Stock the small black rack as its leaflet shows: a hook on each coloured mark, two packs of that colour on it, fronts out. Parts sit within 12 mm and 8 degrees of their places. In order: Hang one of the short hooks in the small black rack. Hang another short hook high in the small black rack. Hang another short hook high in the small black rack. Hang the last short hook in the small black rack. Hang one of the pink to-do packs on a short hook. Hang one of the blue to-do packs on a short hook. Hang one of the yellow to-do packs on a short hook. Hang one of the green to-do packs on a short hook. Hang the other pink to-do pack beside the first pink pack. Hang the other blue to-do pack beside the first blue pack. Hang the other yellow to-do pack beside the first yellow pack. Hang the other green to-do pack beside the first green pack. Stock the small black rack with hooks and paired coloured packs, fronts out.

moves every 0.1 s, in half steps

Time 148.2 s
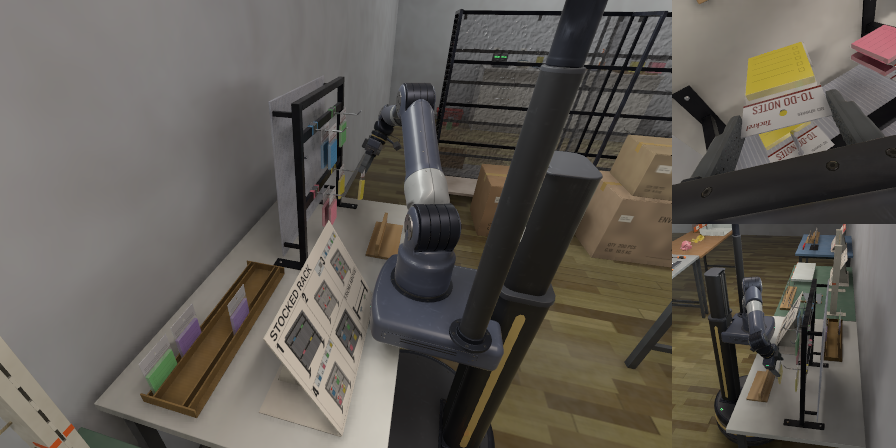C532 R533624550462589474475463411081e561545486

R493468498491500465500
R487476500492500470500
R481486503493500477500
R481498503
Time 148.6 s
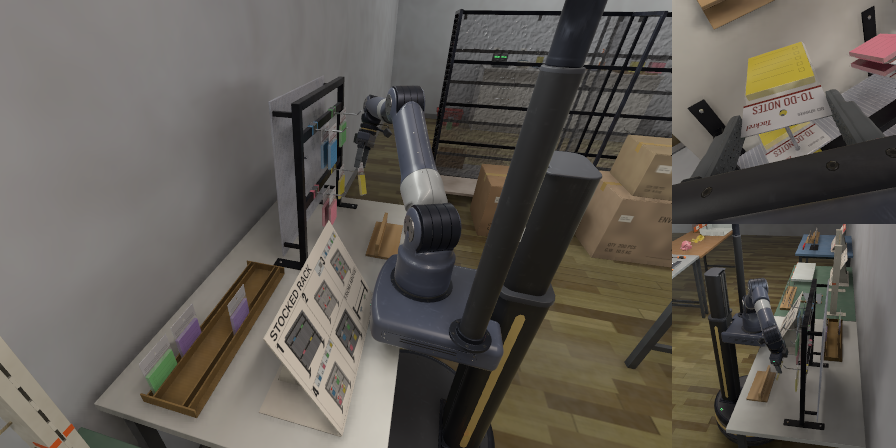C532 R530620551480593469467464413081e554548487

R484510503
R486514502501500504500
R484514503502500506500
R484514503502500506500
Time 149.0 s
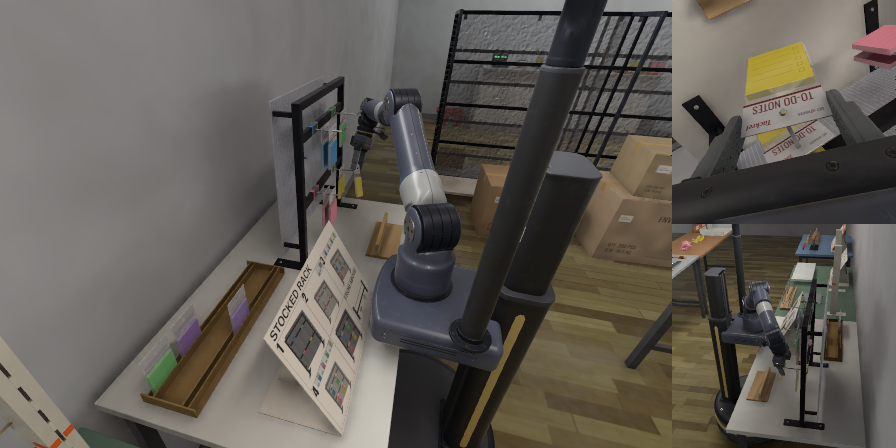C532 R527623552478593470468464412081e553550488

R486512502504500505500
R487510500512500511500
R486504502522498516500
R489500502528498518500
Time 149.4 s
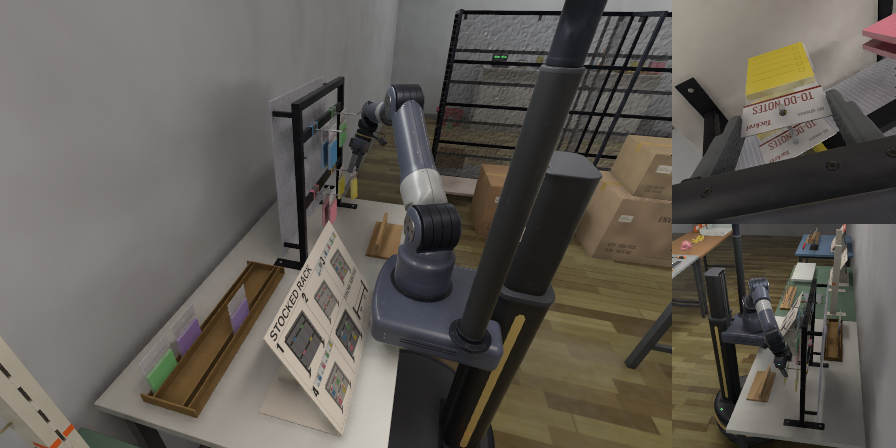C532 R524626552471593478471469409081e554546486

R489498502531498518500
R487498503533498519500
R483498504533500519500
R478498505533502517500
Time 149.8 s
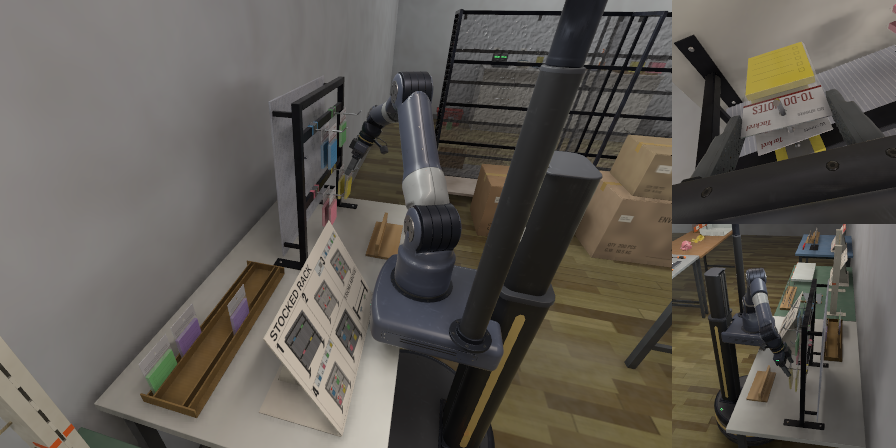C532 R520626554457590502475490404081e556538478

R477498504531502515500
R486500502519502510500
hold
R500498500
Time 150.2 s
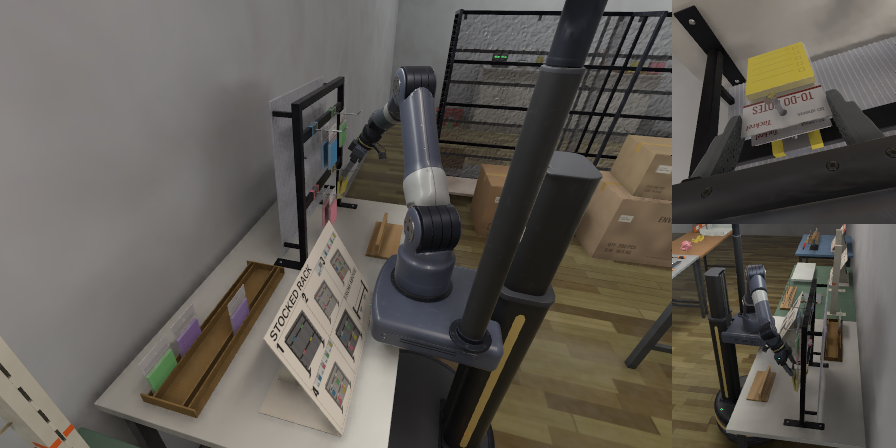C532 R518626554452587513474500403081e556534474

hold
R499498498502500499518
hold
hold
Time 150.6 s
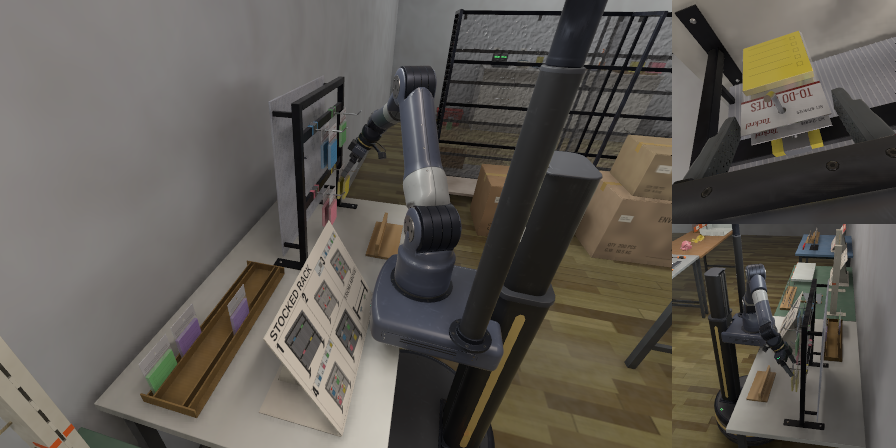C532 R517626554452587513474501403096e556534474

hold
hold
hold
hold
